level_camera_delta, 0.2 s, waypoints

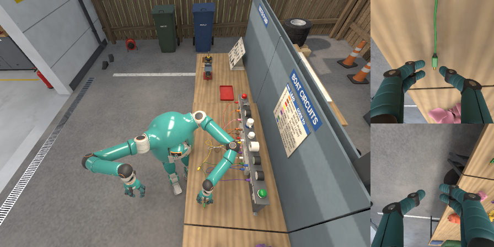R -357 1041 301, 1 97 -23, 99 2 14, 28, tips 0 -23 145, 12 22 147, -12 22 147. L 46 1340 327, -10 98 -19, 96 5 -28, 28, tips 0 23 145, 12 -22 147, -12 -22 146. Base. Camera 2197, -5 78 62, 100 7 0

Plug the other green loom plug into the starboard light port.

R500501500500500500499t500501500i500500500m500500500 L502514497500499500494t500494498i500506498m500504499 B499500500
